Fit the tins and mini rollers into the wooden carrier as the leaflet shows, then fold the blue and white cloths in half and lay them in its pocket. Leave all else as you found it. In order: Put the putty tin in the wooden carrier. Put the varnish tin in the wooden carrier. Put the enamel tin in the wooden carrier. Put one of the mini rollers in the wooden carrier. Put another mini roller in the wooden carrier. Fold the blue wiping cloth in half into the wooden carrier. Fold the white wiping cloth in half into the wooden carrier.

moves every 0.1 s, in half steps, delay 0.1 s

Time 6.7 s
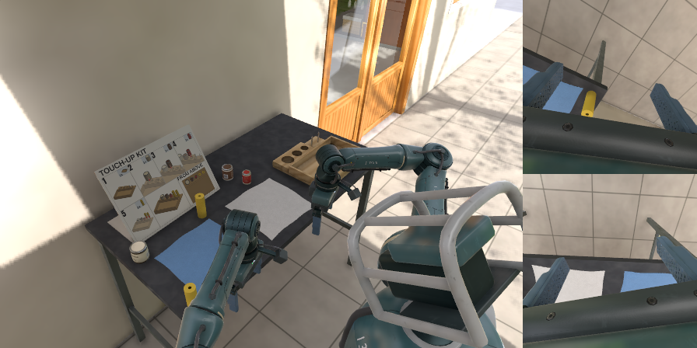C537 R539691453500600501456500410110e613647464 L484691393500600500457500410110e468647321

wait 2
R501500504499504502500
R500502513499508502500
R499504521497514503500e506510500
R497506527496520505500e511514499
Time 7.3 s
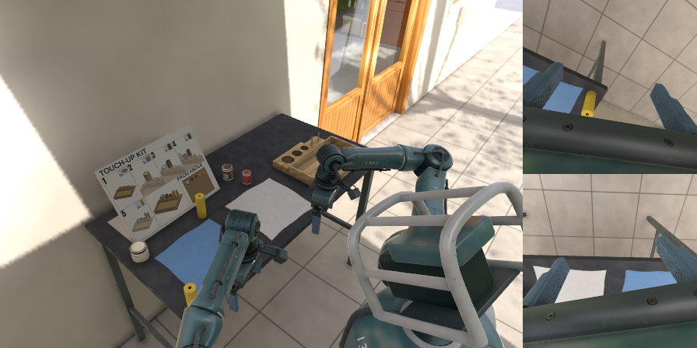C537 R540691454499600500453500412110e614649465 L484691393500600500457500410110e468647321

R497508533496524507500e510526501
R498512537494528506500e514534503
R498516542491530508500e508538503
R496520543489532507500e509544503
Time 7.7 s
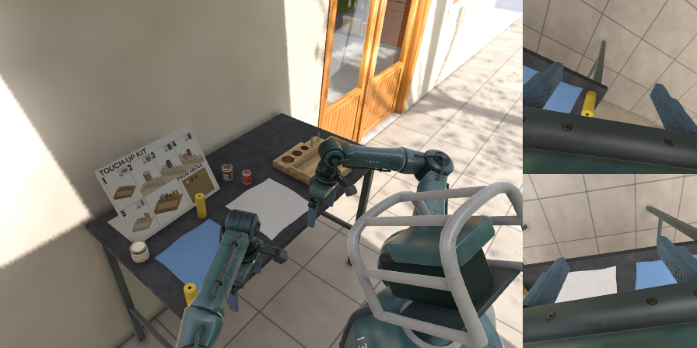C537 R539693462494600497438494422110e616654465 L484691393500600500457500410110e468647321

R491526544490534505500e502546505
R487534544488536504500e493548508
R484538541486534504500e489550509
R477540536487532502500e480552510
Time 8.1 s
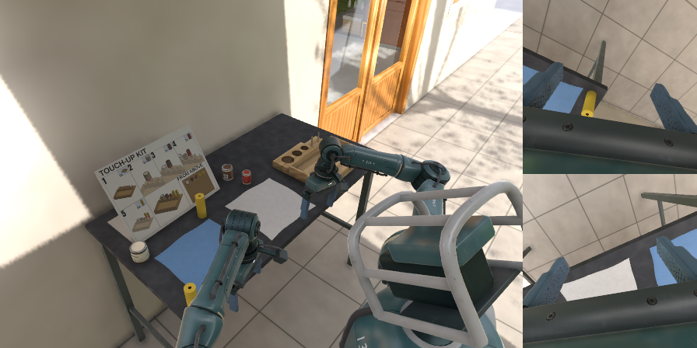C537 R538699471488599490420484442110e616664466 L484691393500600500457500410110e468647321

R470544532490532499500e471548509
R463546527491530497500e458542511
R459544522491526495500e454536510
R452540515494524494500e448528510
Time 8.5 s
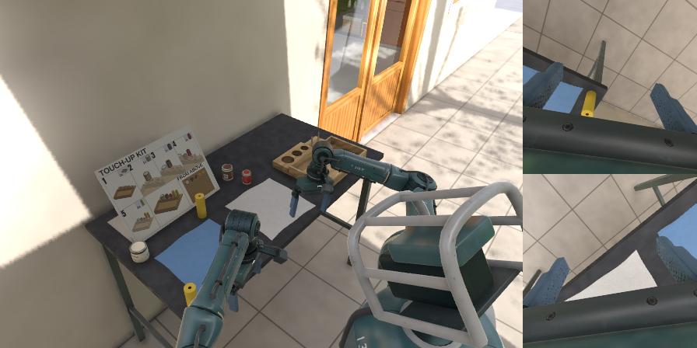C537 R532709479485598484409480464110e610675468 L484691393500600500457500410110e468647321

R449536512496522492500e442520510
R447530512499520491500e442514508
R448524510503516491500e440504507
R451516508506514489500e441498505
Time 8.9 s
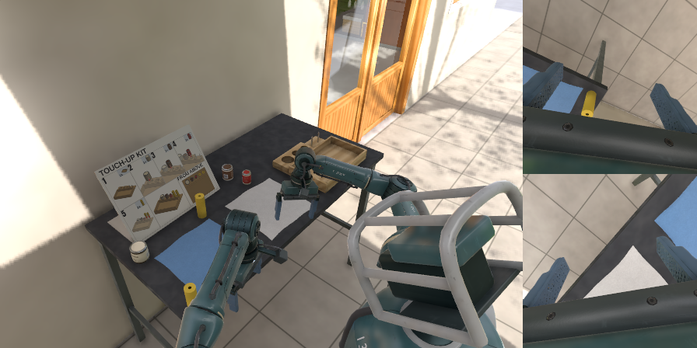C537 R520717482488598483403485481110e597680470 L484691393500600500457500410110e468647321

R452510509508514490500e444490504
R458504511511512491500e451488502
R462498512511510491500e451486500
R466494512511510493500e460484499
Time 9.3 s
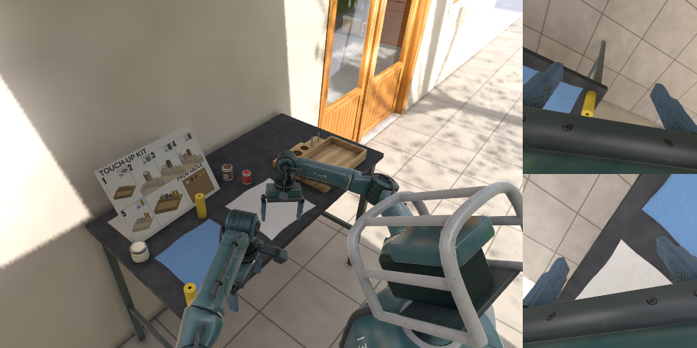C537 R510720484495599489401494491110e584679471 L484691393500600500457500410110e468647321

R473492510512510496500e468482500
R480492508510506495500e475488498
R485492507508504496500e477488499
R490496505505504498500e490490499
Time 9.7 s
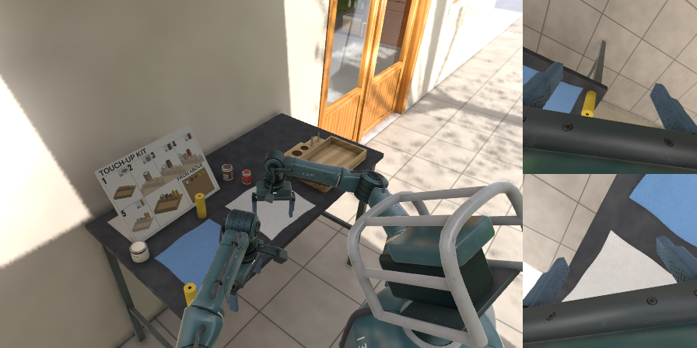C537 R504718486499600498400499497110e576675471 L484691393500600500457500410110e468647321

R495498502
hold
hold
hold
B502498500
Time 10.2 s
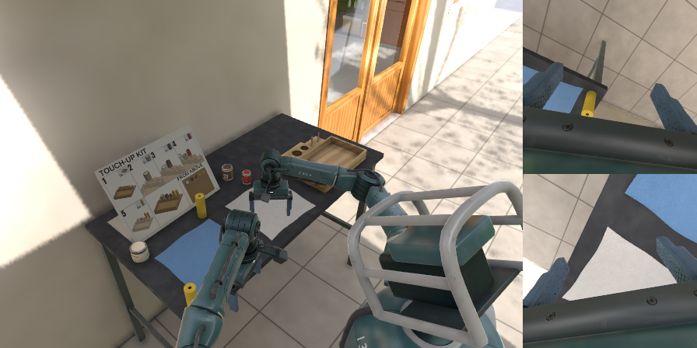C537 R502717487500600500400500499110e575674471 L484691393500600500457500410110e468647321

B506495500
B511490501
B516486501
B520482501
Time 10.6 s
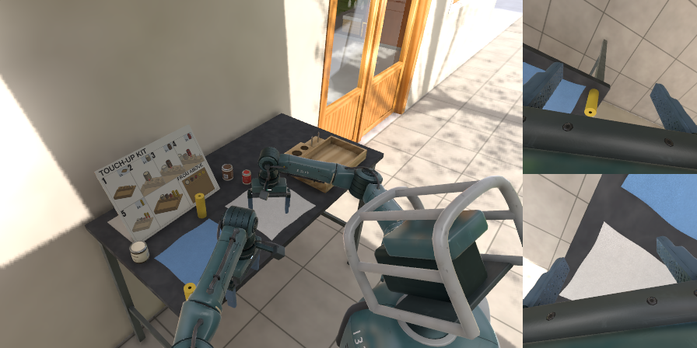C537 R501717491500600500400500498110e573674474 L483691397500600500457500410110e466647324

B524478501
B527475501
B530472501
B533470502
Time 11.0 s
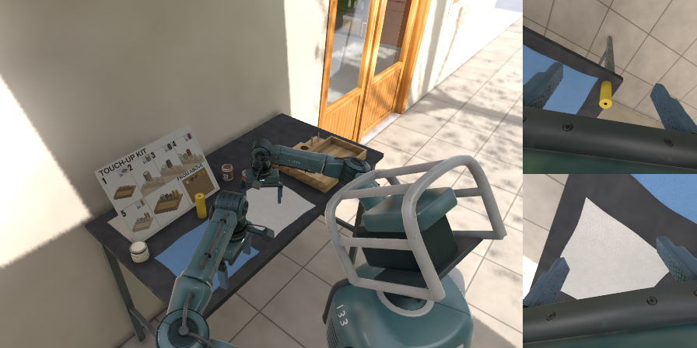C537 R495717505500600500400500498110e568674487 L477691411500600500458500409110e461647336

B536468502
B538466502
B540464502
B541463502
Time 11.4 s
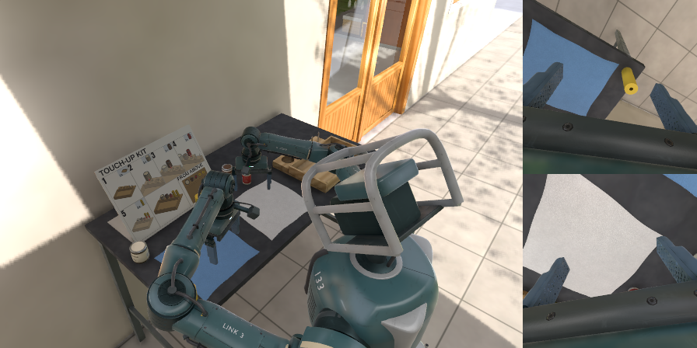C537 R485717525500600500400500497110e559674506 L468691430500600500458500409110e453647355

B541463502
B541463502
B539464502
B538465502
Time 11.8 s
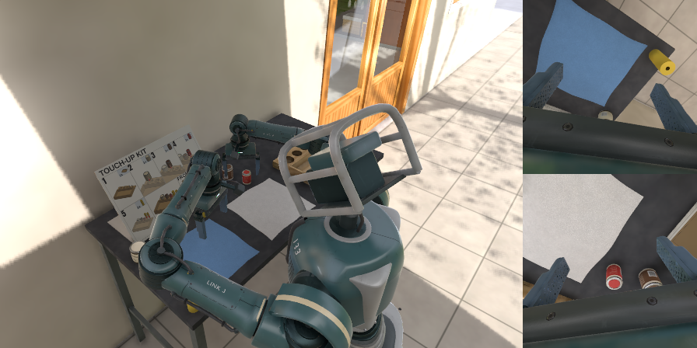C537 R475717548500600500400500497110e548674529 L458691453500600500459500409110e444647378

B537467502
B535469502
R500500500 B532471502
B529473501
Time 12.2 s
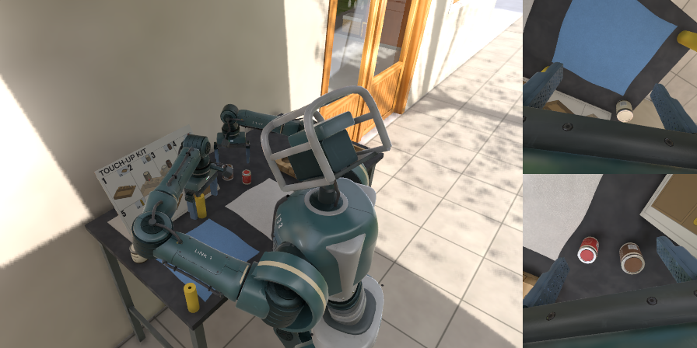C537 R465717567500600500400500496110e539674550 L449691472500600500459500409110e435647397

B525477501
B522480501
B518484501
B513488501
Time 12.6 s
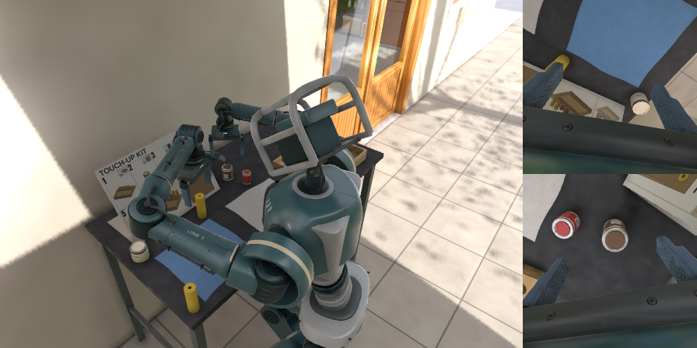C537 R459717580500600500400500496110e532674564 L443691485500600500460500409110e429647412

B509492501
hold
hold
hold
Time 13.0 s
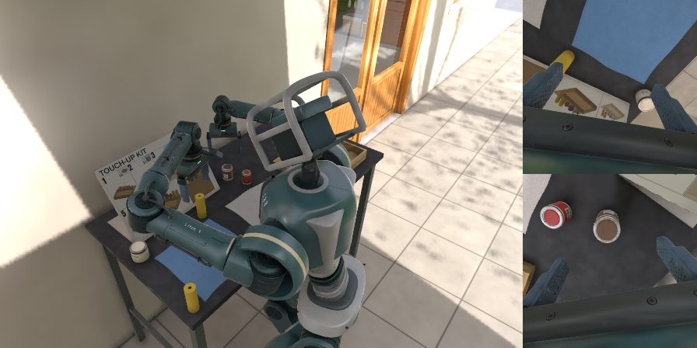C537 R457718584500600500400500496110e529674569 L441691489500600500460500408110e427647416

hold
hold
hold
hold
R501500498500504500460 L491504497500496500468
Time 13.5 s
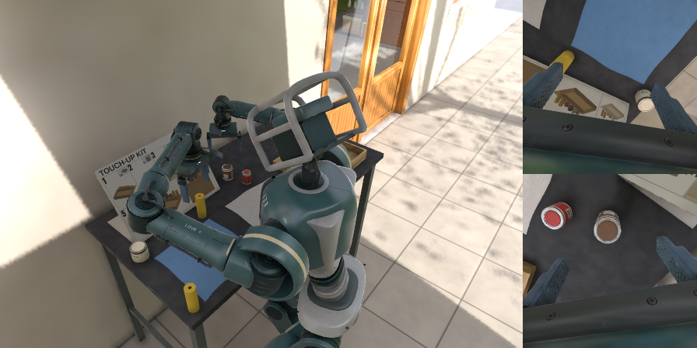C537 R457717584500600500400500496110e530674569 L441691489500600500460500408110e427647416

R501500496500508500460 L479510493500490500500
R501502492500512500460 L461520484500482500500
R502508488500516500467 L444528479500474500500
R501530490500512500500 L433534475500470500500
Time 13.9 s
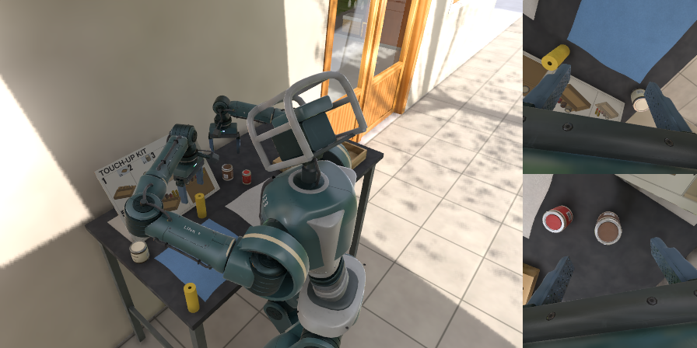C537 R457717583500600500400500501092e530674569 L437694487500600500467500406088e425648414

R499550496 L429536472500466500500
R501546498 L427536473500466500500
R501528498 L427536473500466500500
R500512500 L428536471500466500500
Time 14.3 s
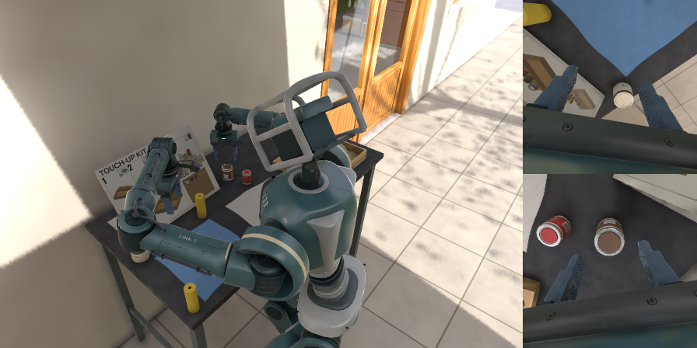C537 R457726582500600500400500507068e531677569 L421701481500600500491500400078e422653407

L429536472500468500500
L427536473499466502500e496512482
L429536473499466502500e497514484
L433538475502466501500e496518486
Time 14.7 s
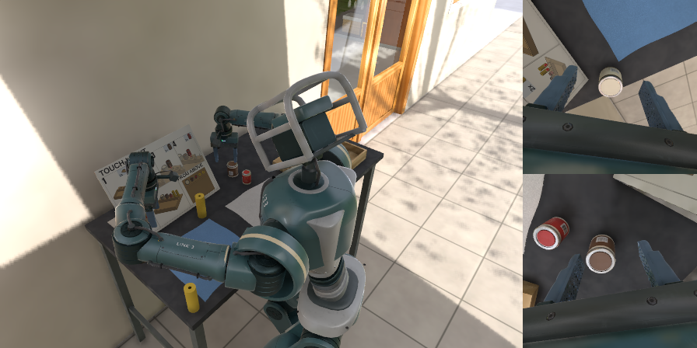C537 R457727582500600500400500507068e531677569 L405710475500600500517499401078e421657402

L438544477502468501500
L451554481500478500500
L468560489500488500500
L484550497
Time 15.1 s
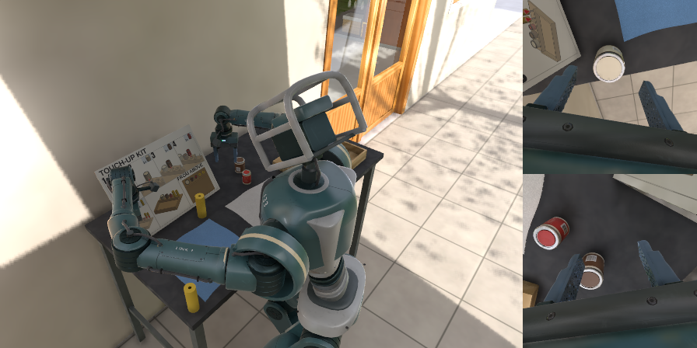C537 R457727581500600500400500506068e531677569 L392720470501600500539500408078e420663401

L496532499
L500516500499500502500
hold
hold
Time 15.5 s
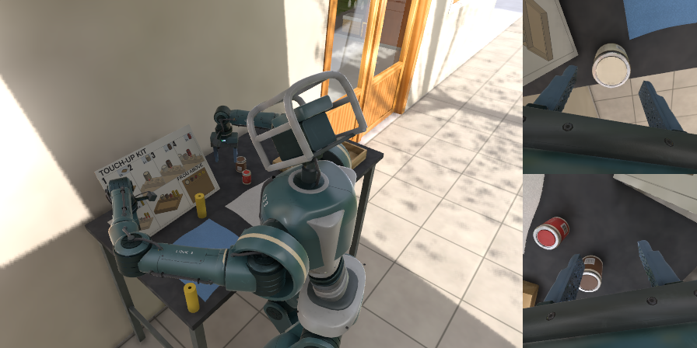C537 R457727582500600500400500507068e531677569 L390728469500600500541500409078e420667401

hold
R509502510 L499512496
R520504522 L500526494
R534508537 L499542496
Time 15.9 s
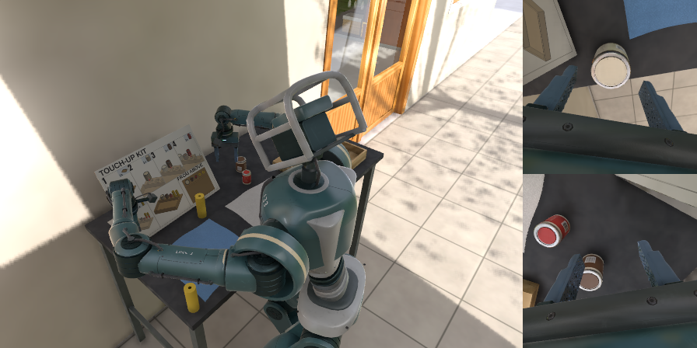C537 R459728583500600500400500506068e532677569 L390730469500600500541500409078e420667401

R544510549 L499550497
R549512553 L501544498e501516504
R546518550 L500530500
R533534534 L500516500
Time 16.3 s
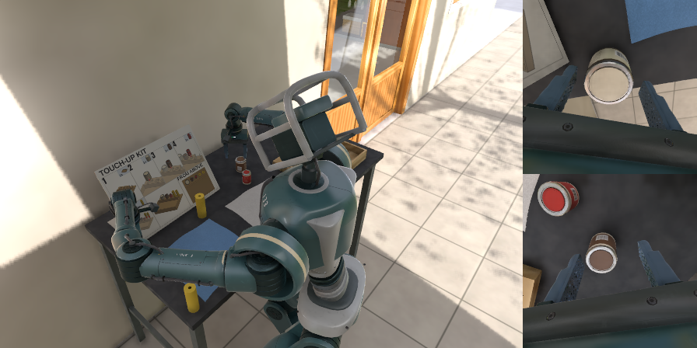C537 R469730593500600500400500507068e539677570 L390739468500600500541500409078e420672401

R516548516
R505546504
R500534500 L500500500
R498518499
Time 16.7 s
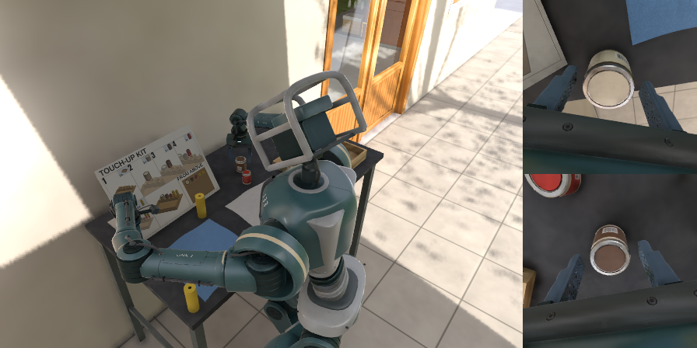C537 R472739597500600500400500506068e542678570 L390741468500600500541500409078e420673401

hold
hold
R500498500500502500470 L500500500500500500470
hold
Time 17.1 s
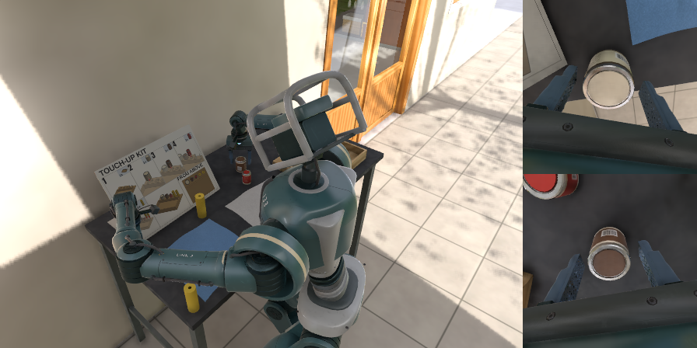C537 R472741597500600500400500507068e542679570 L390741468500600500541500409078e420673401

R500500500500500500500
hold
hold
hold
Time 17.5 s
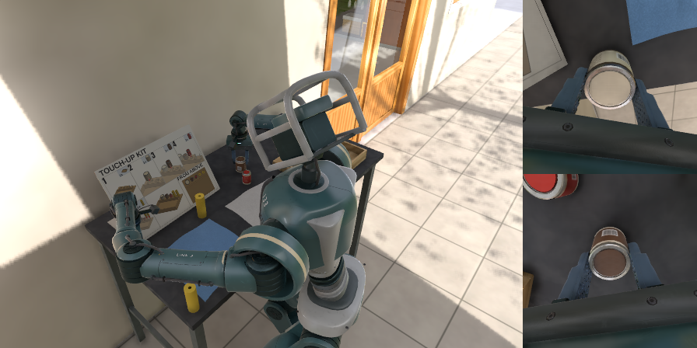C537 R472740597500600500400500507045e542679570 L390741468500600500541500409055e420673401

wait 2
R500488500500500500490 L500486500500500500490
R500470500 L500470500
R499442496 L500442500
R496420486 L500420500
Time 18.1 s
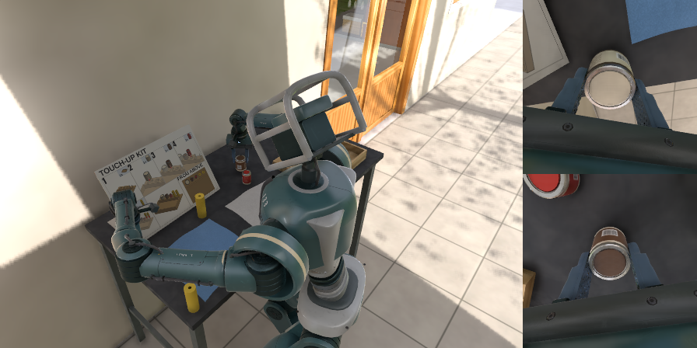C537 R472738597500600500400500507044e542678570 L390738468500600500541500409055e420671401

R491416465 L504406506
R485426446 L513404513e503448510
R479448431e489488501 L526412530500494500500e507448522
R479470425 L539426545500488500500
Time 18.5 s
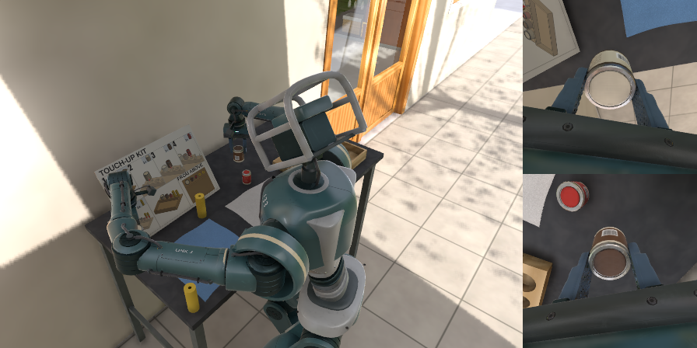C537 R470721589500600500400500507044e542675570 L391719470500600500541500409055e420662401

R483488439 L548452557500484500500
R490498463 L550476557500482500500
R493500483 L541488546500484500500
L526494528501490498500
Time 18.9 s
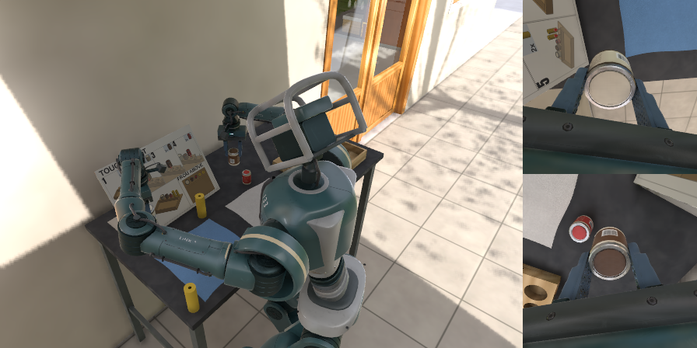C537 R466717577500600500400500507044e540674570 L401707481500600500551500414055e422656409

L513498513
hold
hold
hold
